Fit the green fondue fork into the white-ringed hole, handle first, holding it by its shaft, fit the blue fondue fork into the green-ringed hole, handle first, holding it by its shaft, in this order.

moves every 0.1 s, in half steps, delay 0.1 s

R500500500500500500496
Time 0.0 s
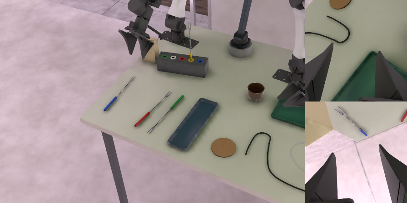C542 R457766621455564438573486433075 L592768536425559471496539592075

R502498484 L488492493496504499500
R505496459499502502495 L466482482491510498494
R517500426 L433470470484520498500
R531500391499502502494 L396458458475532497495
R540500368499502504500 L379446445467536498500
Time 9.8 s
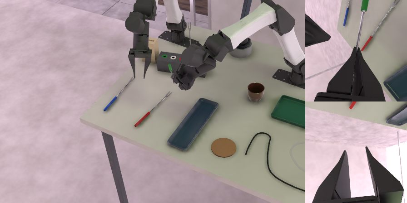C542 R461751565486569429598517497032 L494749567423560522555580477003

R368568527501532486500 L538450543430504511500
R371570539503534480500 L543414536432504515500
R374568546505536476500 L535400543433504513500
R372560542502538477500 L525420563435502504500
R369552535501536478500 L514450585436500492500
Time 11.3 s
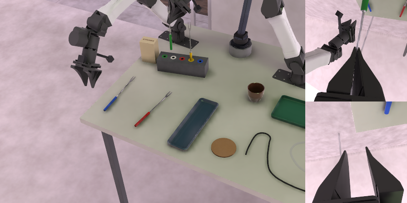C542 R409770582469576443589502454032 L493726624421553469549523416003

L507556500
L506540489473492490500
L505520484
L503510485487496498500
hold
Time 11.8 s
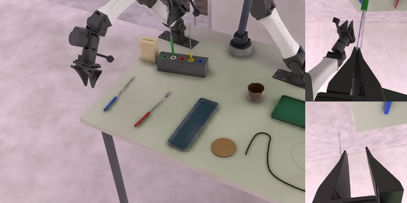C542 R409770582469576443589502454032 L494733629425550456552504415003

hold
hold
hold
L505500506505500506500
L511496518518502513500
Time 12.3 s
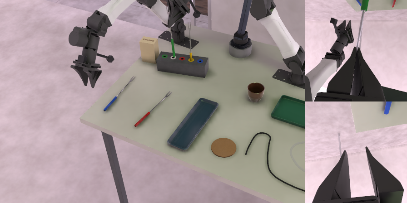C542 R409770582469576443589502454032 L494734628426550455553502415003

L515494521523502517500
L511474523528502523500
hold
L497470525523504519500
hold
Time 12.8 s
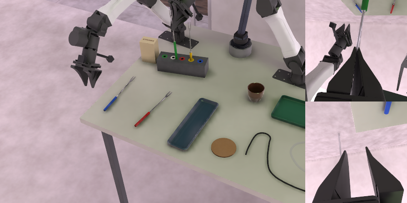C542 R409770582469576443589502454032 L496738628425551457553507416003

hold
hold
hold
hold
L503472512
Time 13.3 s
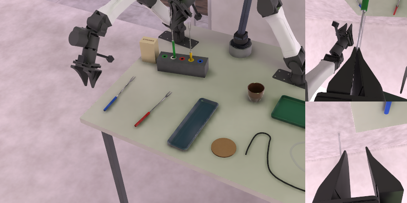C542 R409770582469576443589502454032 L496738629424550459553510416003

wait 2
L503462510510502513500
L502452507509502514500
L501450506
L501450506508500516500
hold
L500454507
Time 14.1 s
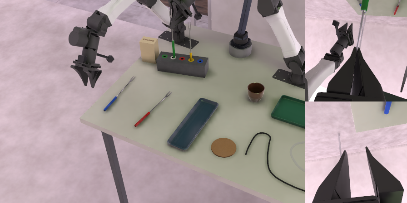C542 R409770582469576443589502454032 L495737629423550459552511416003

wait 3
L498464509508502513500
L496470509
L494474508507502510500
L494480508
L493490510504500505500
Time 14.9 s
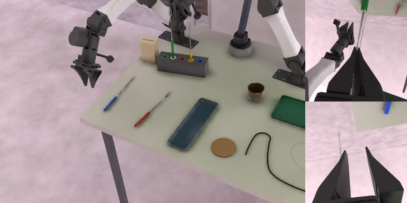C542 R409770582469576443589502454032 L495737630423549459552512416003

L492504511502500504500
L490518513502500501500
L489528514500500500500
L489530514500500497500
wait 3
L490520513
hold
L492514511502502501500
L501480506502502507500
L510448500504504511500
L513442500
L513446500
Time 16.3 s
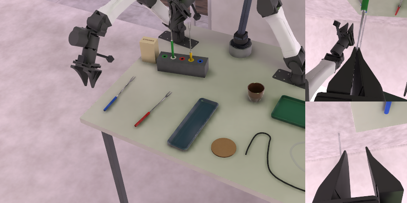C542 R409770582469576443589502454032 L494738630423549459552511416003

L508466503502504507500
L501494506499504502500
L494522508495504496500
L488538509495502494500
L488542509496502492500
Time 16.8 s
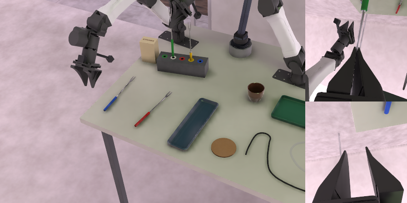C542 R409770582469576443589502454032 L495736630423548459552512415003

hold
L488536509495502494500
hold
hold
hold
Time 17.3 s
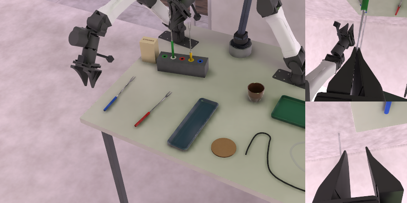C542 R409770582469576443589502454032 L494739630423550459552510415003

L492524507
L492528507498502496500
hold
hold
hold
L492532507
L492534507496502495500
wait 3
L492536507
L491538508496502492500
hold
L491538508
hold
L495524506
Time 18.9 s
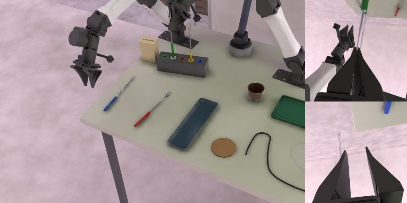C542 R409770582469576443589502454032 L494741630424550459552509415003

hold
hold
L505506504502500507509
L512496501507498515500
L513502502508498516500
L513494502507498518509
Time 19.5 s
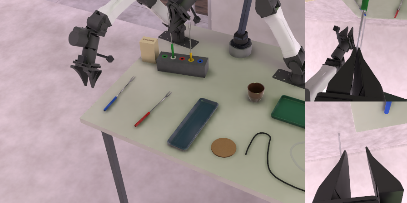C542 R409770582469576443589502454032 L494744630424551458552508415004

L506486505
L503494502
L502508504
L502518504
L502520507
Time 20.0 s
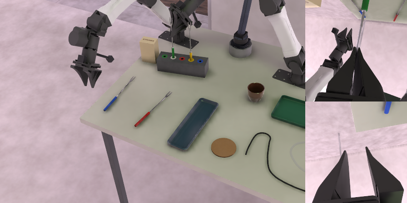C542 R409770582469576443589502454032 L495747630422547458553513416004

hold
hold
L504496505
L504494505502502504514
hold
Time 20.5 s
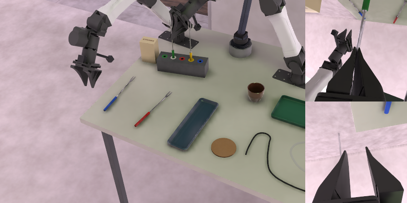C542 R409770582469576442589502454032 L495750630422547458553513416004

hold
hold
R506516499 L506488509504500505500
R506502499500502497500 L526486512502500504500
R509488502498502503503 L553484519502500501500
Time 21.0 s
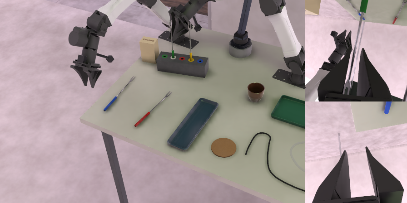C542 R409770582469576442589502454032 L495751630422547458553513416018

R529488511 L592484530507502498500
R551494525 L622480533514504495500
R571488532499500504500 L642474506520504493500
R580474527496500509504 L642476466523502492500
R581464518489500514500 L621482417519496491500
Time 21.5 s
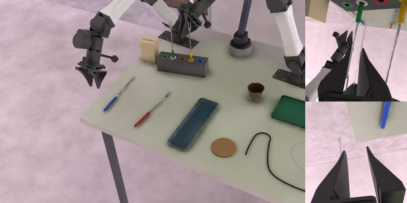C542 R416775586472579446589500454035 L508751636422550463550514414018

R581470518 L594490386510494493500
R578482523 L561494366502492494500
R572498523489504512503 L536494357495492496500
R556516519 L501478374492500504500
R539530514 L472456397492508511500
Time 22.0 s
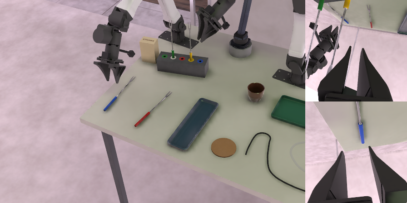C542 R432775592472578445590502456042 L524748619425554462554518418018

R518530503488506509500 L456446428495514516500
R501520496 L453448456497516518500
R490500487 L467460481
L477470498499514512500
hold
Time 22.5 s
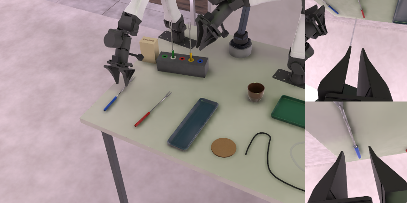C542 R440784596471578445590502456042 L520744599424551459555515418018

hold
hold
hold
R495526496500504503500 L497482500502504507500
R494556495504506501500
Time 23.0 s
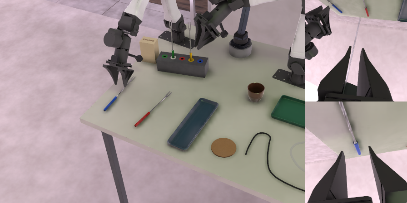C542 R439783594469576442589502455042 L519743600422549461552514416018

R490572493
R492584494
R497578498
R500560497
R499540494
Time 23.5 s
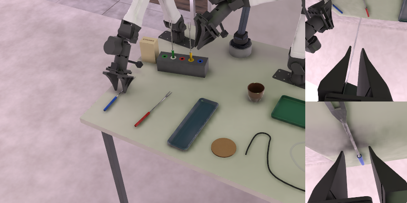C542 R438791594469577445589503454042 L519743600422550461551514415018

R499538494499502502460
R499538494499502502460
R502538494500500500468
hold
hold
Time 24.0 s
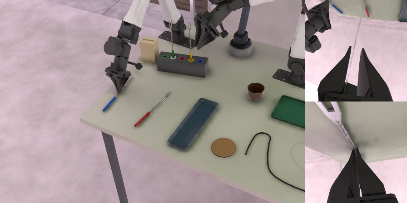C542 R436791593467575443588504453003 L519743600422550461551514415018

hold
R502502501502500501500
R494468498500496507500
R498442503505486514500
R503422510511474518500
R511418526519464521500
R515420533521456523500
R519432541521450525500
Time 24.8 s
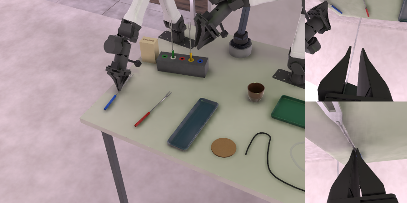C542 R437788594468577445591509459003 L519743600422550461551514415018

R523450549524446525500
R525458551524442525500
R527464555524442525500
R531470563523440522500
R533474567523440522500
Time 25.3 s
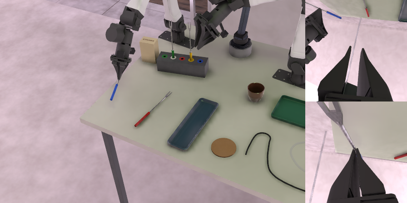C542 R437778600469577444595525482003 L519743600422550461551514415018

R532472571521440523500
R530470577519440524500
R529468581518440523500
R532464588517440525500
R536464593517438525500
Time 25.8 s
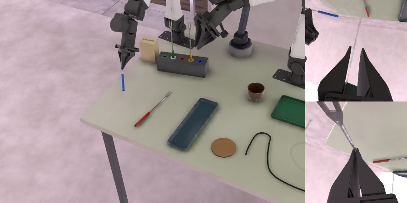C542 R441772611475579444590540517003 L519743600422550461551514415018

R542462601517438525500
R548462603518440526500
R554462602521440525500
R559468596524444528500
R561474585527446530500
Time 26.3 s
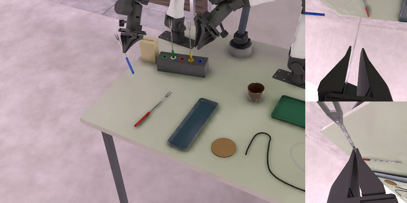C542 R444762627476578443572554543003 L519743600422550461551514415018

R567480571529448531500
R569482558528452533500
R566480546530456537500
R560480537530460540500
R556480529532462541500
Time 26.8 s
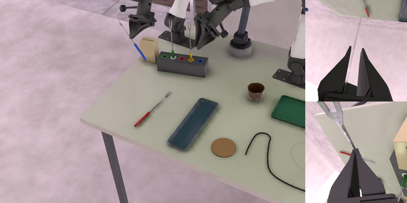C542 R453753638473578444545562565003 L519743600422550461551514415018

R548480526532468544500
R543478522532472544500
R540476520533474547500
R534476518533478547500
R529476514534480548500
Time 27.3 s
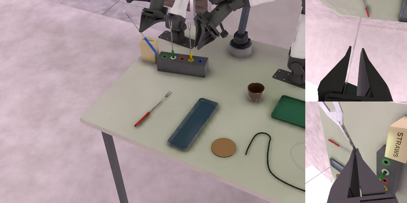C542 R465746637467577445511561578003 L519743600422550461551514415018

R524476511533482549500
R521472508532484551500
R518468509529484551500
R517462507525486553500
R518458506525484553500
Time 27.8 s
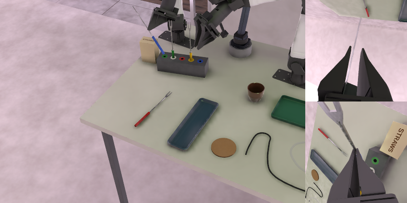C542 R474744635459577450481546587003 L519743600422550461551514415018

R518456503522484554500
R516458502522482551500
R514462501522482551500
R512470501523480549500
R511480498524478548500
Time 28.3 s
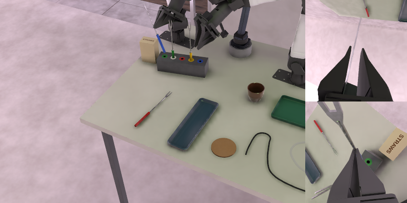C542 R481741633447571454456524587003 L519743600422550461551514415018

R515488493522478544500
R520500487519476541500
R518512489517480535500
R510522493
R503520500510492520500
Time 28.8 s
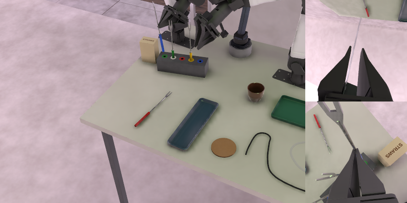C542 R485740631440565453442506582003 L519743600422550461551514415018

R498512499
hold
hold
hold
R504508498493500502500
R508514499486502499500
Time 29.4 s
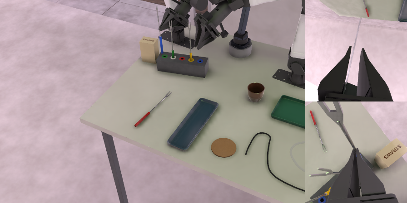C542 R486742631438563454439498579003 L519743600422550461551514415018

R513518500484502498500
R513516500481502496500
R508508499482504497500
R504504498484504498500
R502500497
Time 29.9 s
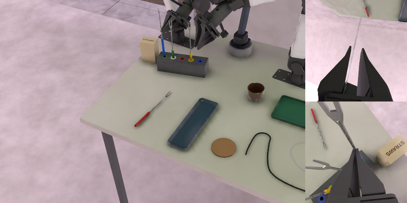C542 R488745632438562452439500579003 L519743600422550461551514415018

hold
hold
hold
hold
R504504495500500503500
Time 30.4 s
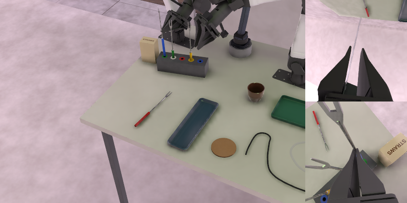C542 R488745632438561450440504580003 L519743600422550461551514415018

R506508492505500506500
R506508492508500506500
R506508492507500508500
hold
hold
hold
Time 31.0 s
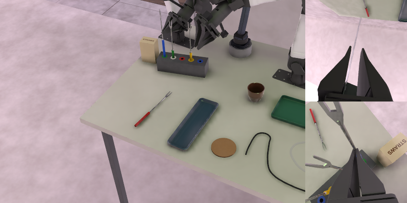C542 R489747631437561453440499580003 L519743600422550461551514415018

hold
R502502497502500504500
R504504495504500505500
R504504495
hold
hold
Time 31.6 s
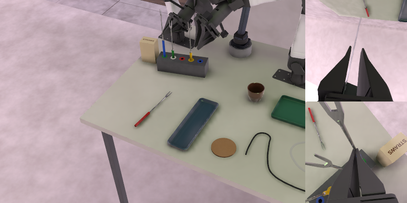C542 R489748630436561454440497580003 L519743600422550461551514415018

hold
R496498505491500498509
R494498511485500497500
R494512508487502498500
R498528503490502500509
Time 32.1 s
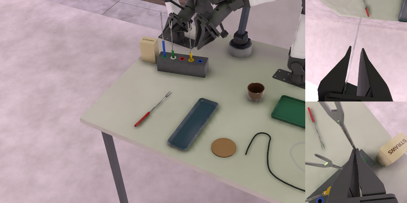C542 R489748631436561454440497580003 L519743600422550461551514415018

R504540495
R506546492
R507546490496500502500
R506544492
R505542494
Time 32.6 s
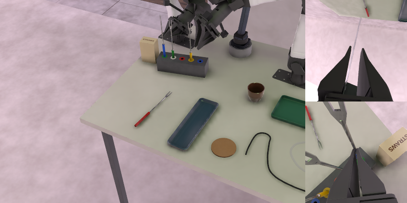C542 R489754631435561454441498580003 L519743600422550461551514415018

R505540494
R505532494
hold
hold
hold
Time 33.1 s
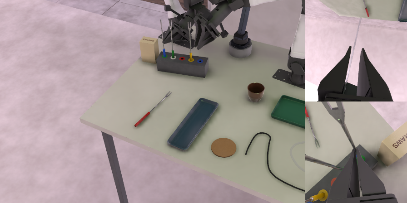C542 R489759631435560453441499580003 L519743600422550461551514415018

R504512498498498499515
hold
hold
hold
hold
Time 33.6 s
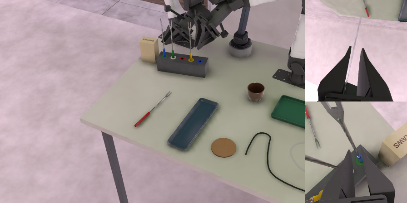C542 R489759631435559452441499580018 L519743600422550461551514415018

R510504503503500500500
R518498509506500499505
R532498521
R542494531504504498507
R554492535500506497500
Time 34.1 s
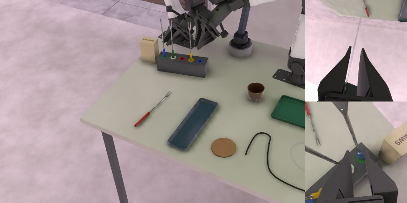C542 R491760631435560452439498579023 L519743600422550461551514415018

R559496538
R553496536
R541494532
R521492525
hold
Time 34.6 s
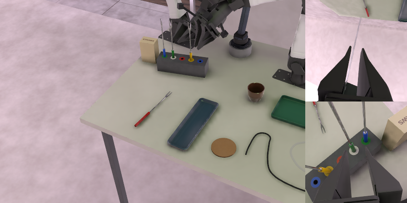C542 R502760634437560450436497577030 L519743600422550461551515415018

R499494514500510497500
hold
hold
hold
hold
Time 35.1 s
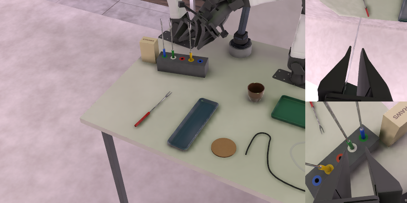C542 R503760636436560452440500580030 L519743600422550461551515415018

hold
hold
hold
hold
hold
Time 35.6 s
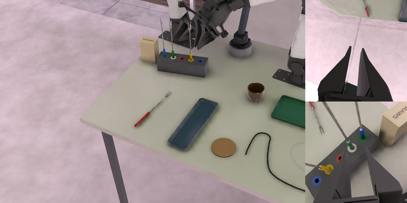C542 R503760637435560452441500581030 L519743600422550461551515415018

hold
hold
hold
hold
hold
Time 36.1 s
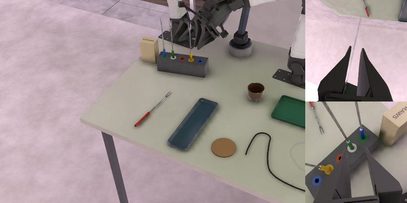C542 R503760637435560452441500581030 L519743600422550461551515415018

done
